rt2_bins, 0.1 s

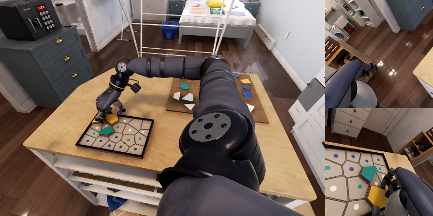R 475 -342 23, 0 0 -100, 39 92 0, 30, tips 16 16 107, 16 78 108, 6 44 71, -10 42 61, -22 41 56. L 610 -9 232, 0 0 -100, -100 0 0, 96, tips 15 12 123, 21 -106 124, 4 -106 125, -13 -107 122, -28 -104 102. Base. Head -61 44. Camera 90 -72 496, 35 -63 -70, -88 -48 0

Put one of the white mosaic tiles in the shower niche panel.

0 134 124 138 128 128 128 175 128 128 128 128 128 128 128 128 128 128 128 128 128 128 129 128 128 128 128 128 128 0 128 128 128 128 128 128 128 128 128 128 128 128 128 128 128 128 128 128 128 128
